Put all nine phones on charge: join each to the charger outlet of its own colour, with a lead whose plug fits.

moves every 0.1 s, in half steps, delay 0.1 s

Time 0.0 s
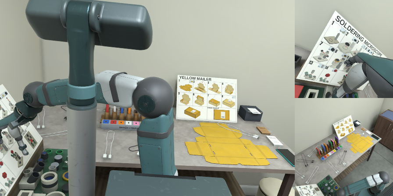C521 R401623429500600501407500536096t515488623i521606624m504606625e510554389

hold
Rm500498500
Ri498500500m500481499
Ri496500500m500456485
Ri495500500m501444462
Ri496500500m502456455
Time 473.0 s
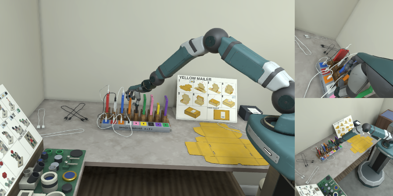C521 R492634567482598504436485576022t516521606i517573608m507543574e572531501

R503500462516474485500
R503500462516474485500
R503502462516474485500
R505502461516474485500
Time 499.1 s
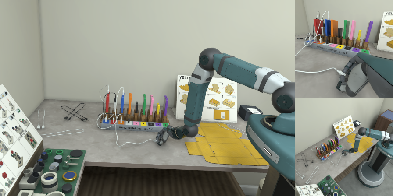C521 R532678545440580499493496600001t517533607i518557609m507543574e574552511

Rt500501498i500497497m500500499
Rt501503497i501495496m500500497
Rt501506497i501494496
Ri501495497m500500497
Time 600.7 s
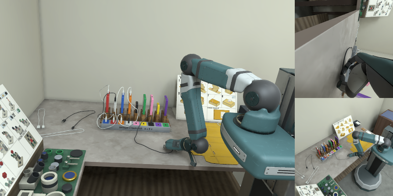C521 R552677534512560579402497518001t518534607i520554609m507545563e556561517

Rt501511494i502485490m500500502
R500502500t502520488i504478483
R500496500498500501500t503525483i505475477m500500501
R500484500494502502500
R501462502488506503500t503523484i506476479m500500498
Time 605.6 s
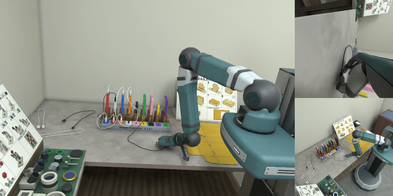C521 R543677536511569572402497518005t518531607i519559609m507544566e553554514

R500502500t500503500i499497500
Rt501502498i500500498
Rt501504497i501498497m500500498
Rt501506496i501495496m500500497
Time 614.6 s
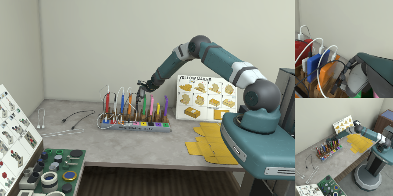C521 R501643602466594500485495599000t518536607i519556608m507545562e561541516

R504506501501496496500
hold
hold
hold
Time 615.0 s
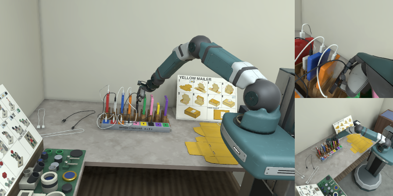C521 R501643602468595500483495598000t518536607i519556608m507545562e562541516

R500506500
Rt504527479i506475479
R498510499
R498512499
R501514498499502502500
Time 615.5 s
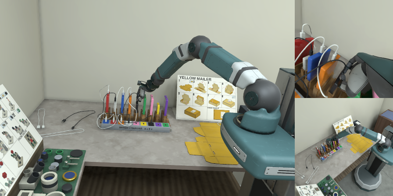C521 R501644602468595500483495598000t518536607i519556608m507545562e561541516

R504516499499504502500
R502516499500494494500
R499516498502486487500
R499512498500494494500
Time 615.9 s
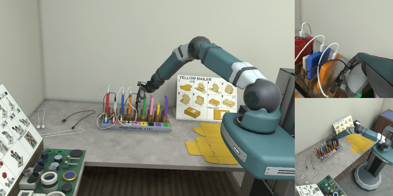C521 R501645602469595500482494598000t518536606i519556608m507545562e561542516

R499514498497506505500
R501516498497508505500
R501518498
hold
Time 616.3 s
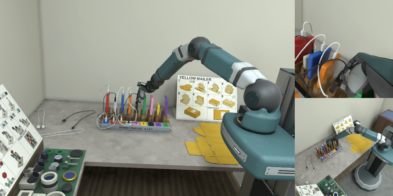C521 R501645602469595500482494598000t518536606i519556608m507545562e561542516

hold
R499518498
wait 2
R499510498
R500502500500500500500t502521486i505480485
R500500500t501508496i502492496
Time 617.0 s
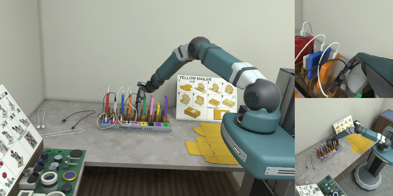C521 R501645602469595500483495598000t518536606i519556608m507545562e561542516

Rt500499500i500501500
Rt500497500i499503500
Rt500494500i499505500
Rt499490500i498511499m500499505
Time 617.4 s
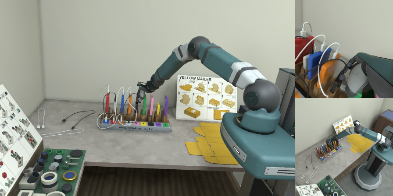C521 R501645602468595500483494598002t518534606i518558608m507545562e561542516

Rt500493501i499509499m500498507
Rt500497500i500505499m500498508
R502494499i500501500m499500506
R502460499i500499500m499501505
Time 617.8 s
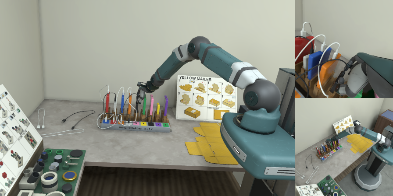C521 R501645602468595500483494598012t518527607i517567607m507543570e561542516

R506426498
R509414483m500500502
R513420465
R516428447499498498500m500500501
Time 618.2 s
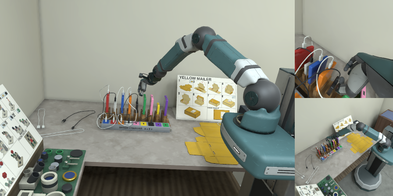C521 R503630600468595500483494598012t518528606i517566608m506543573e563531513

R515442439499496498500
R510466457
hold
hold
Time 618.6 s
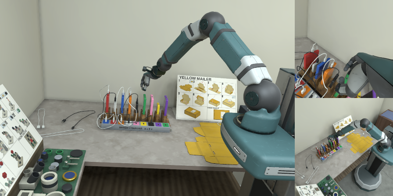C521 R506619590469595500481494598012t518528606i517566608m506543574e567517505

hold
R465518479501490498500t500502500
R432538460502480493500t500506498i501494498m500500499
R420548455502476491500t500502500i500497500m500500501
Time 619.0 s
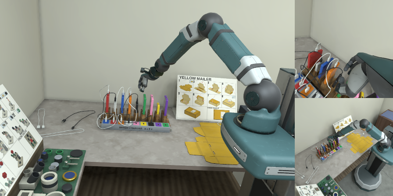C521 R501622587470595498476494597011t518528606i517566607m506543574e565518505

R423548452504476493500t500508497i501492497m500500499
R426546447504476493500t500499501i500501501m500500501
R425544445504476493500t500506497i501493497m500500499
R425544443504476493500t500496502i499503502m500500501
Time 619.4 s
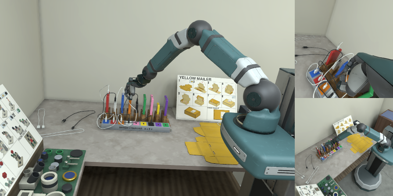C521 R484633577477597496458494591004t518533605i518561606m506543574e556525504

R428546440505476494500t500497501
R429546437505478494500
R431544437505478494500
R433544436504476493500
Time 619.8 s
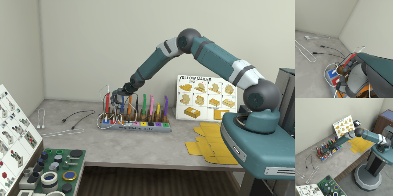C521 R469643564483598495442494581007t518531606i518563608m506543574e546534501

R440542438504478493500
R463526461501488498500
R487508485500496500500
hold
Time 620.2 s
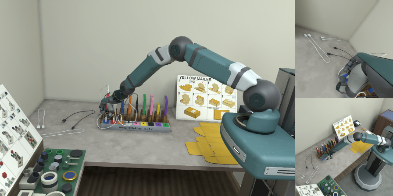C521 R459650554488599495432495573008t518530606i518563608m506543574e540541497

hold
B501500500
B508500500
B522500500
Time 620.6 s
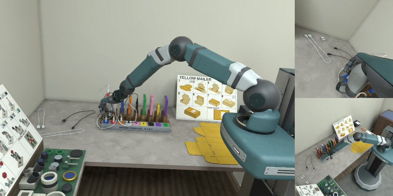C521 R458650554487599495432495573008t518530606i518563608m506543574e539542497

B538500500
B549500500
B555500500
B555500500
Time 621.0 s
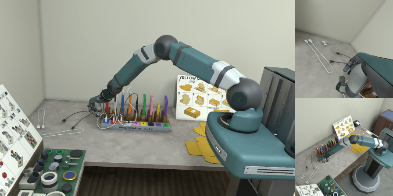C521 R441650553488599495432495573008t518530606i518563608m506543574e525541496

B551500500
B542500500
R502498499 B529500500
B514500500
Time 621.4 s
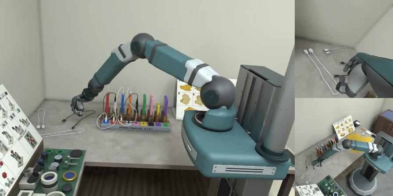C521 R420650551488599495432495573008t518530606i518563608m506543574e503541495

hold
hold
hold
hold
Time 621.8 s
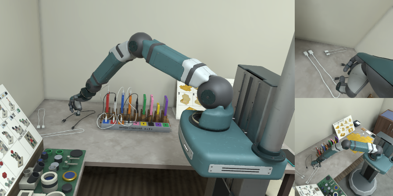C521 R419650551487599495432495573008t518530606i518563608m506543574e499541494

hold
hold
R500538500497504503500
R499576502495508506500
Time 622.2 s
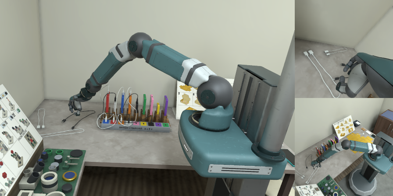C521 R418650551487599495432495573008t518530606i518563608m506543574e499541494

R499580502495508506500
R499558502497506505500
R500530500
hold
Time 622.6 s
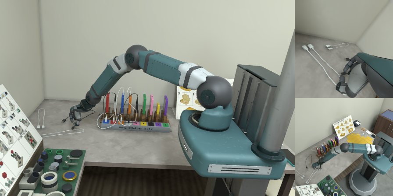C521 R418666552484598493436495577008t518530606i518563608m506543574e497554496

hold
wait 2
R494522493501496498500i500499500
R488544487503492497500t500501500
R490546486503492497500
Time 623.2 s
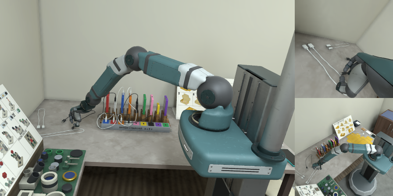C521 R417668551484598493436495576008t518530606i518563608m506543574e497556496

R493536490501494498500
R496528495
R498522499
R500520500
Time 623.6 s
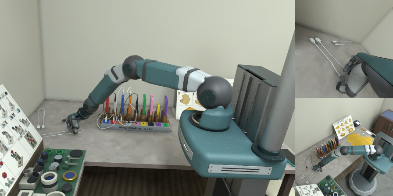C521 R416676549486599494432495573007t518531606i518563608m506543574e495565495

R500516500
hold
R500502500
Rt500504500i501495500
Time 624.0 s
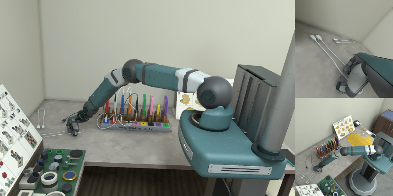C521 R415679549486599494432495573006t518531606i518563608m506543574e495568495

hold
Ri501495500
Ri500495500
Rt500502501i500495500
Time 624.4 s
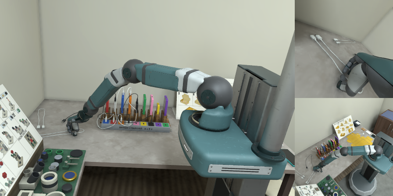C521 R415679549486599494432495573001t518535606i519558608m506543574e495568495

Ri501495500
Rt500498500i500499499
Rt500502498i501496497m500500499
Rt501506497i501493496m500500497
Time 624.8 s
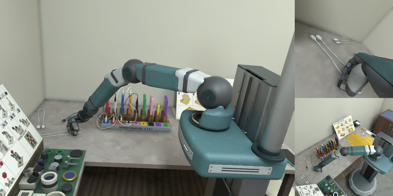C521 R415679549486599494432495573000t518536606i519554608m506543574e495568495

Rt501508496i502492496
R500498500i501494497m500500497
R500490500t500504498i500496498m500500497
R500480500t499502499i498498499m500500497
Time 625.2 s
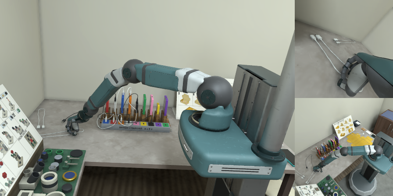C521 R416679549486599494432495573000t519538605i521550606m506543571e495568495

R500472500t500503499i500498499m500500497
R500466500m500500497
R500460500m500500497
R500460500i500497499m500500497
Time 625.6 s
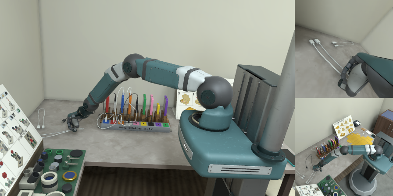C521 R415673549486599494432495573000t518538605i520551607m506543567e495562495

R500474500m500501498
Rm500501498
Rt500504499
R500500500m500501499
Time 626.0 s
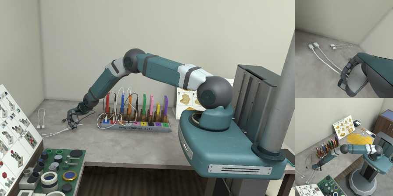C521 R415668549486599494432495573000t518538606i519550607m506544564e496557495

hold
Ri501496498
hold
hold
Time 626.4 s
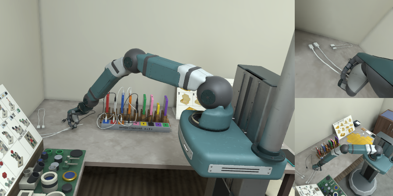C521 R416668549486599494432495573000t518538606i519550608m506545564e496557495

Rt500504498
R500498500
R500466494502496499500
R500426485503494497500
R501404481503492497500
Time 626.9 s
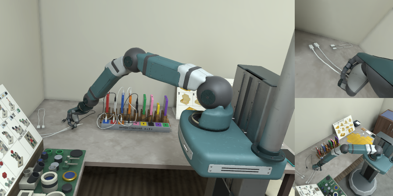C521 R415666549487599494431495573000t518538606i520550608m506545564e496554495

R503402480503492497500t500505497i500495497
R505404482503492497500t501506497
R509404483503492495500t501507496i502494496m500500499
R518404482503494495500t501508496i502493496
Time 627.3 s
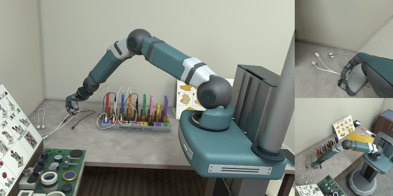C521 R416645545489599497427494568000t518538606i519550608m506545564e499536491

R524406482503494495500t501509495i501492495
R530410483503494495500t500509495i499493496
R535412485505494496500i501492495
R542412486505494496500
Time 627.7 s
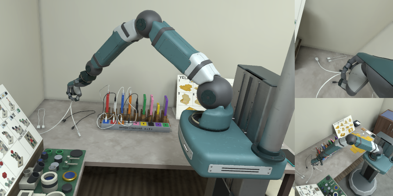C521 R421624541492600499424494564000t517540606i520549607m506545563e506518485

R544414485503496495500
R550418485503498495500i501494496
R559426489
R571436492501502498500
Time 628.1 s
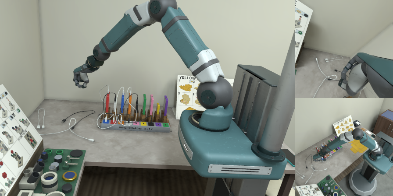C521 R431605538494600502422494562000t517540606i520549607m506545563e517503478

R581448493501504498500t502507496i500495496
R588458493499508498500t501502499i499500499m500501498
R592466494499510498500t501501499i499501500m500500501
R593472491499510498500t501500499m500499503
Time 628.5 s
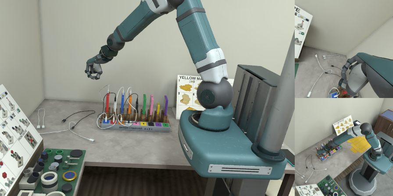C521 R449593536495600504424494564000t517540606i521549607m506545562e531492471

R593474489499510498500m500499505
R563482494499508498500i500500499m500499504
R525492499
Rm500500502
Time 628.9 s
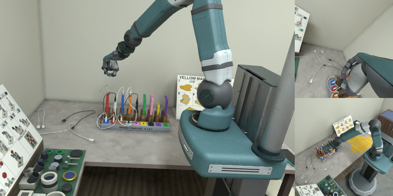C521 R466587533496600504428494569000t517539606i520551607m506544566e543486463

R499502504i500499500m500500501
hold
Rt500502500
hold
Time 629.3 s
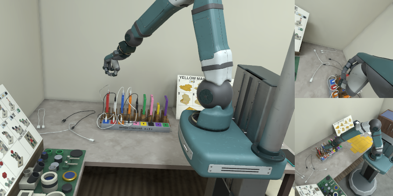C521 R467587533496600504428495570000t517539605i520551607m506544568e543485463

R501500502
hold
hold
hold
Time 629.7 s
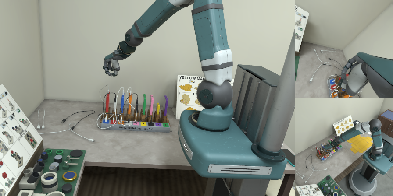C521 R467587533496600504429495570000t517540606i520551607m506544568e543485463

Ri500498499
B496500500
B487500500
B476500500
B465500500
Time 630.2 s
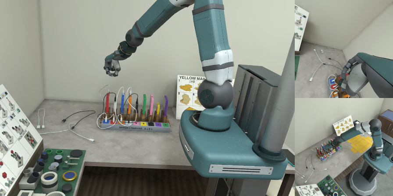C521 R469588534497600504429495570000t517540606i520551607m506544568e546485464

B456500499
B449500499
B443500499
B438500500
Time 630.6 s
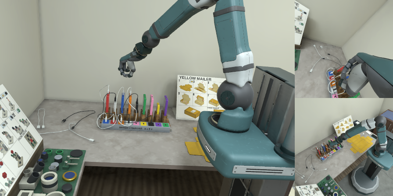C521 R487587535497600504429495570000t517539606i520551607m506544568e564485465

B435500500
B434500499
B435500499
Ri500499499 B438500499
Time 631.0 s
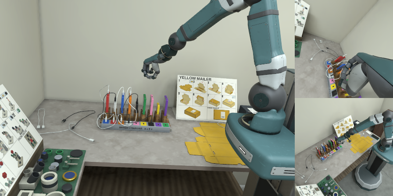C521 R516587537496600504429495570000t517539606i520551607m506544568e592485466

B442500500
B448500500
B456500500
Ri500499500 B465500499
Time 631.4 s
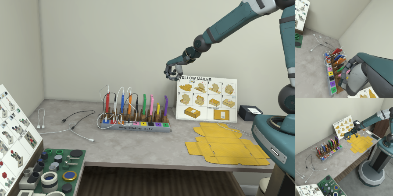C521 R542587538496600504429495570000t517540606i520551607m506544568e618485468

B475500499
B486500500
hold
hold
